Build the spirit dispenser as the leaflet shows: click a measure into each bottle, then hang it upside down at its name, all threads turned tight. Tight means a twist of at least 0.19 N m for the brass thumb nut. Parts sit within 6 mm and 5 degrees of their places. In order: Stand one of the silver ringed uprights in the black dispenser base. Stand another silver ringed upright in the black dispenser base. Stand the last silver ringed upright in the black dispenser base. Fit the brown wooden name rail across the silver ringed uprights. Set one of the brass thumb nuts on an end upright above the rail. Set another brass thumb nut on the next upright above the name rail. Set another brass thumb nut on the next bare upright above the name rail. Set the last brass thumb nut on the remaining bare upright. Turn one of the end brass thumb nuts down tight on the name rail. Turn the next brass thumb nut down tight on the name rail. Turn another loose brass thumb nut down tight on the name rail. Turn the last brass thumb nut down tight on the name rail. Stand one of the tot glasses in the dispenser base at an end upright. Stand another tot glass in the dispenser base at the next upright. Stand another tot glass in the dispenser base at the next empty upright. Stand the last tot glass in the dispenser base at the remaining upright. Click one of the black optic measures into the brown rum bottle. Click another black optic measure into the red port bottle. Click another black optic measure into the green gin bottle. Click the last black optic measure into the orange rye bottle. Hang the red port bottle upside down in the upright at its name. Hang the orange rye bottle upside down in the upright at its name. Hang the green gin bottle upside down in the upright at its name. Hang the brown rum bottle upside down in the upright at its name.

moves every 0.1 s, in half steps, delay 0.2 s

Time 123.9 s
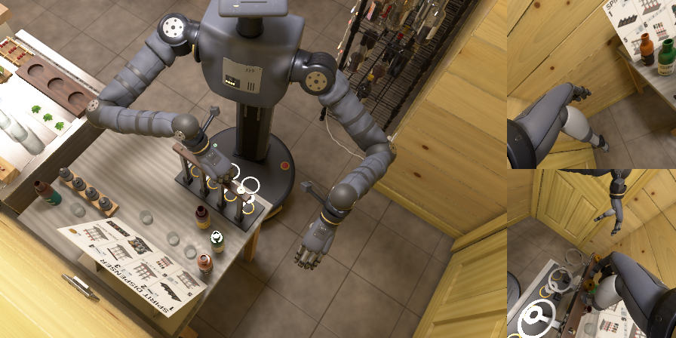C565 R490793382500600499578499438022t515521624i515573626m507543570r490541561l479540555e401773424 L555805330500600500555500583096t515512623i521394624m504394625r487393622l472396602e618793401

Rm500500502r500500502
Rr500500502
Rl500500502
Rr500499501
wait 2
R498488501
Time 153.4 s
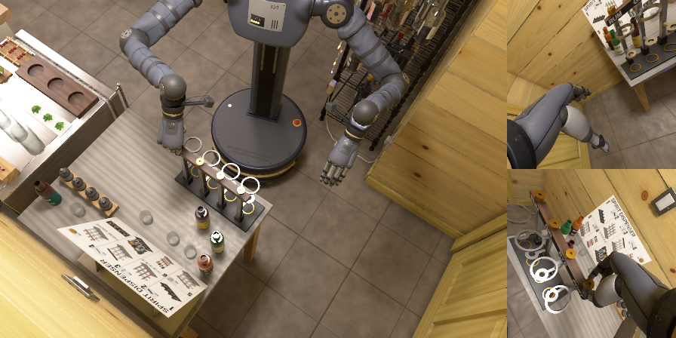C565 R458791405499599515486515402009t516530624i515563625m507545563r490543556l478542551e420767486 L580805395500600500553500585096t515512623i521394624m504394625r487393622l472396602e641793468

R500500504
R499500503493502500500
R499502503485502502500
R499506503481500503500
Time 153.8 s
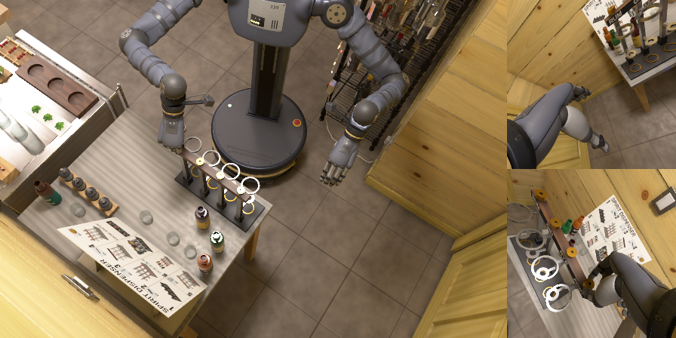C565 R458791406499599515486515402009t516530624i515563625m507545563r490543556l478542551e420767487 L580805395500600500553500585096t515512623i521394624m504394625r487393622l472396602e641793468

R501510502482500502500
hold
hold
hold
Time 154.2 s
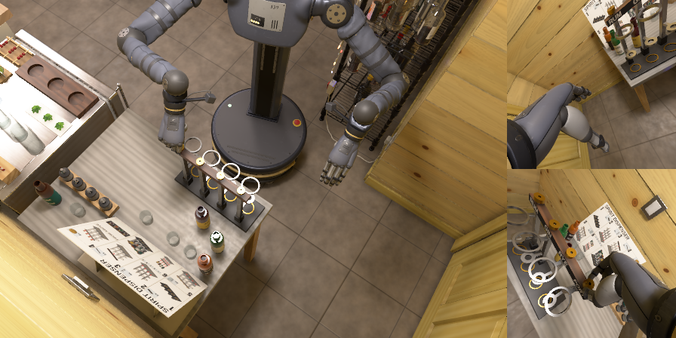C565 R458793406498600502485502401009t516530624i515563625m507545563r490543556l478542551e417770491 L580805395500600500553500585096t515512623i521394624m504394625r487393622l472396602e641793468

R500500500
hold
hold
Rt500510497i502490497
Rt499500500i500499500
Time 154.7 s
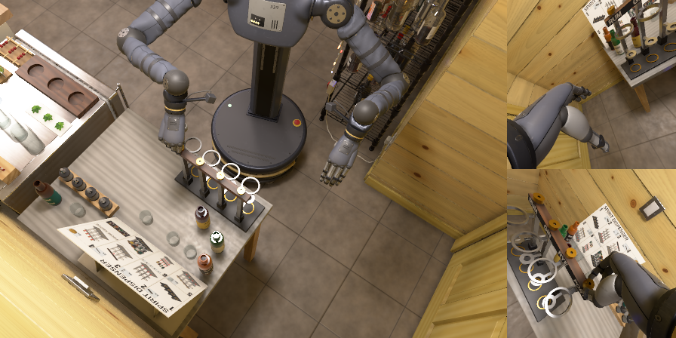C565 R458793406498600502485501401009t516530624i515563625m507545563r490543556l478542551e417770491 L580805395500600500553500585096t515512623i521394624m504394625r487393622l472396602e641793468

Rt500498500i500501500
Rt501498500i500503500
Rt501497500i500504500
Rt500494500i500507500m500499503r500499502l500499501
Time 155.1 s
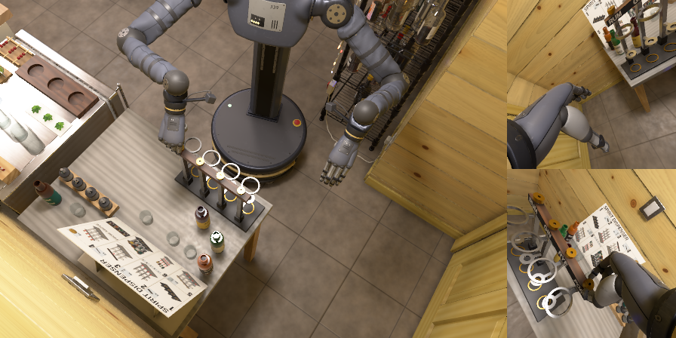C565 R458793406498600502485501401013t515527624i515565625m507545563r490543556l478542551e417771491 L580805395500600500553500585096t515512623i521394624m504394625r487393622l472396602e641793468

Rm500499507r500497503l501497503
Ri500504500m500498507r500498506l500499504
Rm499499507r500499504l501498504
Rm499500505r500500503l500499506
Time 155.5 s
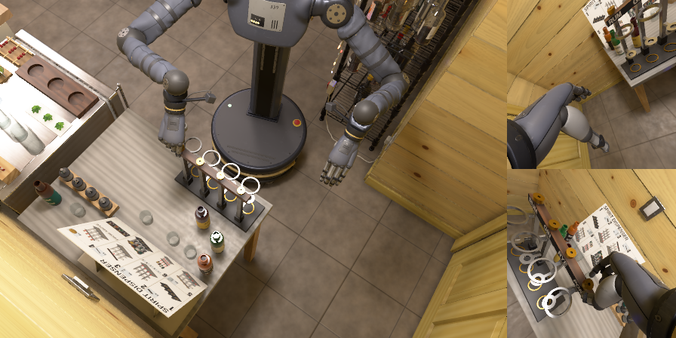C565 R458793406498600502485501401021t516522624i515572625m507544568r490541558l478540553e417770491 L580805395500600500553500585096t515512623i521394624m504394625r487393622l472396602e641793468

Rr500500502
Rr500500502
Rr500500502
Rm500500501r500500502l501500501
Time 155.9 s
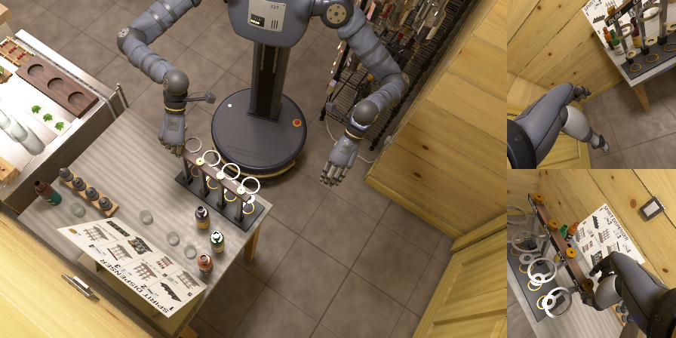C565 R458793406498600502485501401022t515521624i515573625m506543573r490540563l478539559e417770491 L580805395500600500553500585096t515512623i521394624m504394625r487393622l472396602e641793468

Rr500500502
Rr500500502
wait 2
Lm500501500
Li498500500m500515500r500508501l500501501
Li496500500m500547485r500538496l502520507
Li495500500m501555465r502563471l505552498
Lm502542453r502554450l507563471
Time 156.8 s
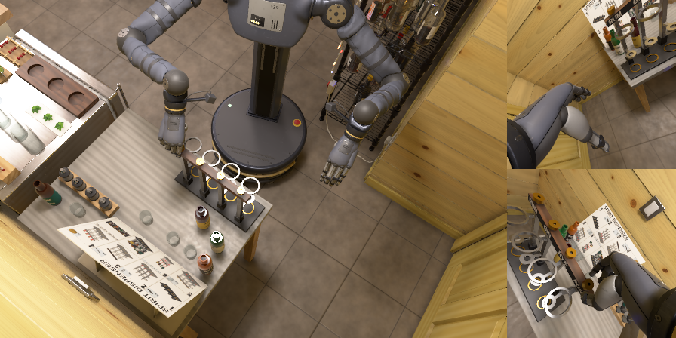C565 R458793406498600502485501401022t515521624i515573625m506543574r490540566l479539560e417770491 L580805395500600500553500585096t515512623i521394624m504397625r487395622l472396602e641793468

Li498500500m502518464r502527451l505542452
Lr501505472
Lm501502494l500500482
hold
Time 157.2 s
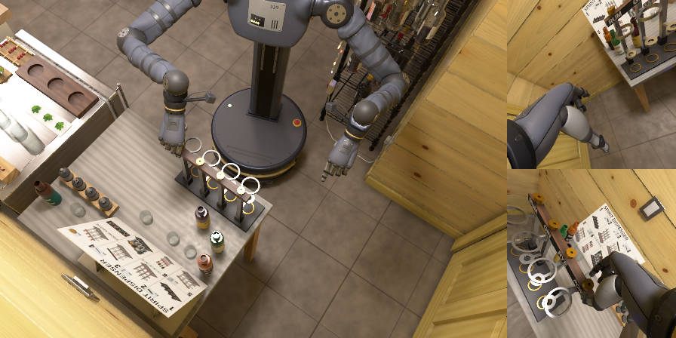C565 R458793406498600502485501401022t515521624i515573625m506543574r490540566l479539560e417770491 L580805395500600500553500585072t515512623i516396624m506455580r489460576l479462579e641793468

R500496500t500491500i500509500 L493498497500502500500m500500499r500500499l501500498
R500490500t500482500i500517500 L481494493500508500500r500500499
R500482500498498501500t500475500i500524500 L463488486500516500500
R503474498t500474499i500525498 L439482479501526502500
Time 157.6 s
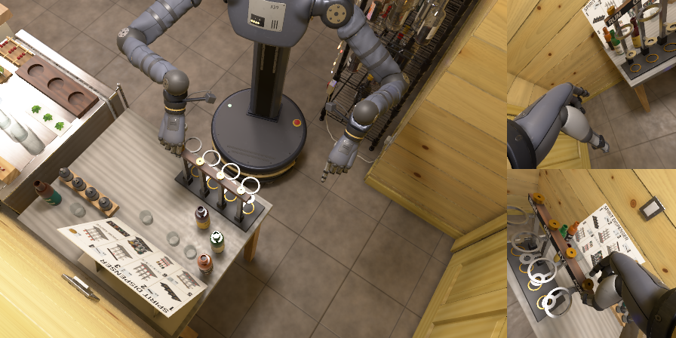C565 R458793406498600502485501401024t515520624i515574625m506543574r490540566l479539560e417770491 L580805395500600500553500585072t515512623i516395624m506457574r490460567l478462561e640793467

R509468492500494500500 L422480471501534502500
R518468484503488501500e514474477 L416480466499538503500
R528476473502482503500 L414482462499540503500
R541488464502478503500 L414482462499538503500
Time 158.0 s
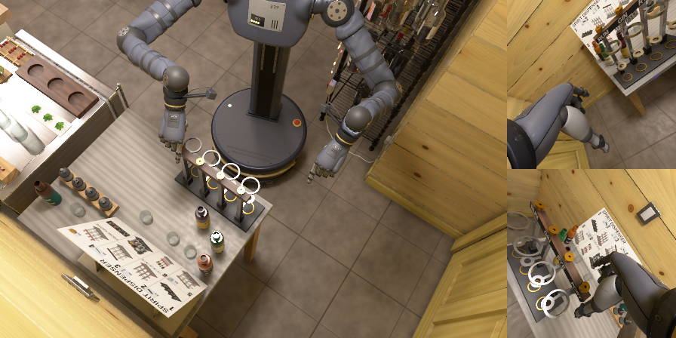C565 R459787405497600501488500401069t515490624i515604624m506543574r490540566l479539560e417768489 L567801390499600501568500573072t515512623i516395624m506456574r490460566l479461560e631793457

R549500457501476502500 L414480462498538501500
R554508454501474502500 L414478462497536499500
R556510455502472499500 L418478464497534499500
R558510456501470497500 L425480467499534498500
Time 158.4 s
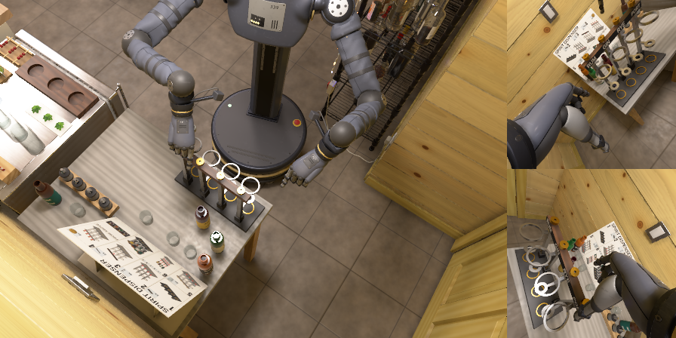C565 R467784398495600502504502400072t515488623i515606624m506543574r490540566l479539560e424764482 L548797382499600501587501550072t515512623i516395624m506456574r490460566l479461560e614789444

R554512458498468497500 L439488475499530498500
R554516461497466495500 L459496484498522501500
R547520465498468494500 L479502492498512501500
R538526474498472494500
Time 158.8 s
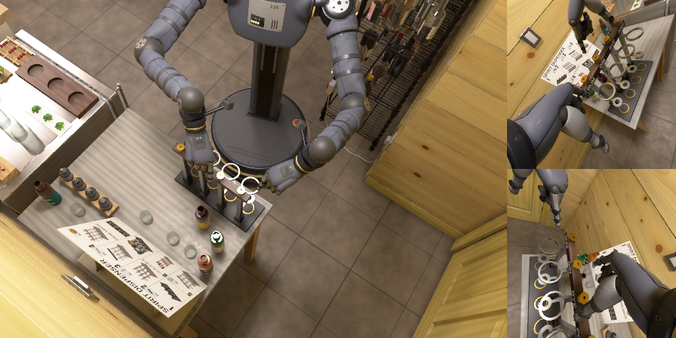C565 R480787388496600502527503404072t515488623i515606624m506543574r490540566l479539560e435764474 L532793375500600501597500526072t515512623i516394624m506456574r490460566l479461560e596780435

R527526483497478495500
R515520490498486497500
R505512497499492498500
hold
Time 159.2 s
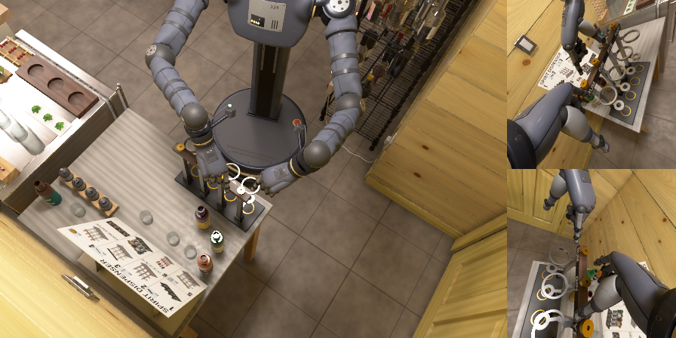C565 R489792381499600500547501412072t515488623i515606624m506543574r490540566l479539560e442766470 L529794374500600500598500521072t515512623i516394624m506456574r490460566l479461560e593779434

L500500500
hold
hold
hold
hold
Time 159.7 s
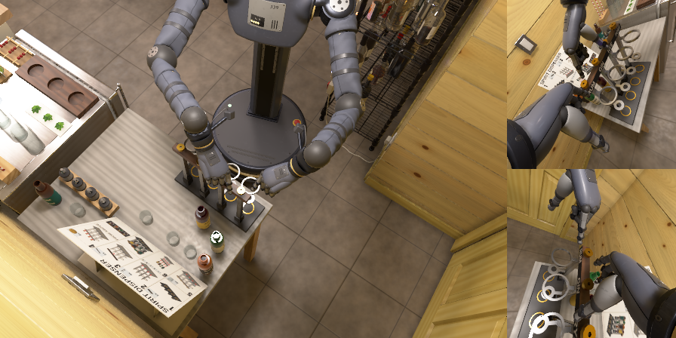C565 R489794381500600500550500414072t515488623i515606624m506543574r490540566l479539560e443767470 L529794374500600500598500521072t515512623i516394624m506456574r490460566l479461560e593779434

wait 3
R522500486 L475500513
R540502474 L455498522
R534500490 L464500506
R513500513 L487500487
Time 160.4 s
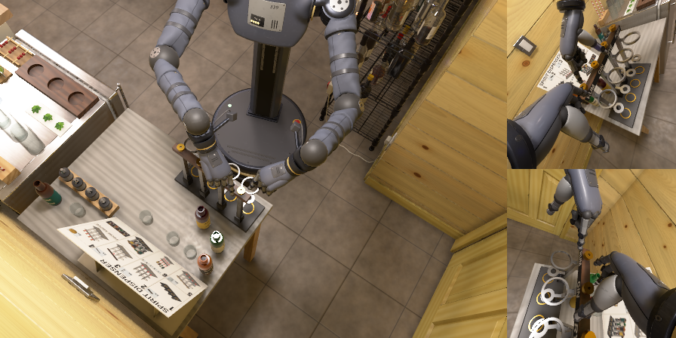C565 R493794379500600500550500414072t515488623i515606624m506543574r490540566l479539560e445766469 L525794376500600500598500521072t515512623i516394624m506456574r490460566l479461560e592779434

R499502524e474504512 L498500478
R498502527 L500500474i497497498
R507500526i505496502 L496502474i497493497
R518500521i505497502 L488502477i497490496
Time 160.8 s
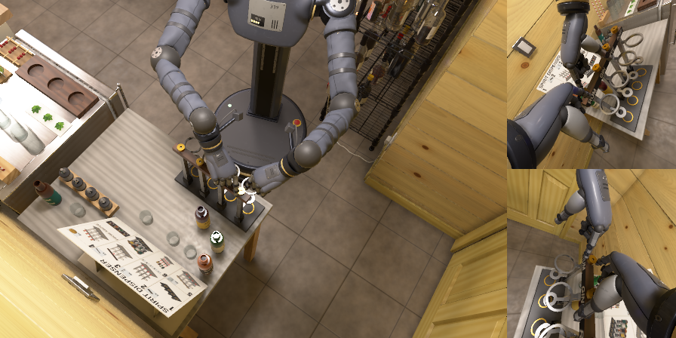C565 R495794381500600500549500413073t515488623i512608622m506543574r490540566l479539560e446766469 L522793373500600500598500520069t515512623i517401626m506456574r490460566l479461560e588778433

R529500515i507498502 L477500486i497486496
R534502509i508502500 L469500496i499484495
R530504507 L469498496i502487496
R524502511i503510497 L477500491
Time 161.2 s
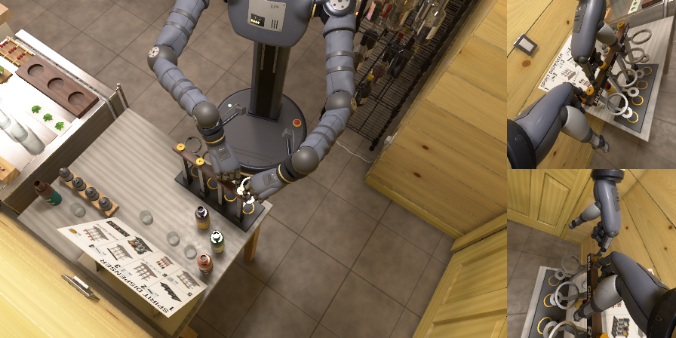C565 R498794385500600500549499413067t515488623i515597626m506543574r490540566l479539560e444767470 L520794369500600500598500521071t515512623i511397624m506456574r490460566l479461560e584774432

R493500526i499506498 L509500477i502502501
R460500530i497505498 L539498473i502506503
R443500489 L554498511i501506503
R443500444500500500500 L555500557
